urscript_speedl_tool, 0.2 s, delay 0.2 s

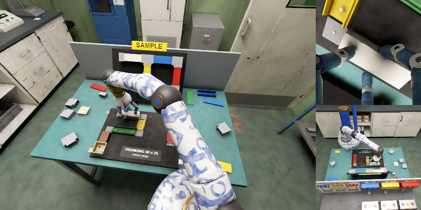R -161 646 504, 20 98 -2, -97 20 14, 44, tips 0 -31 146, 27 12 146, -27 13 146. Base. Camera 1553, 0 76 66, 100 0 0

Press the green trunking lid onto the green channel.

speedl(in_tool([-0.004, -0.034, -0.059, 0.00, 0.02, 0.09]), a=5)
rq_move(164)
set_thumb([0.000, 0.000, 0.000])
set_index([-0.005, -0.003, -0.001])
set_middle([0.008, -0.006, -0.001])
set_base([0.000, 0.000, 0.00])
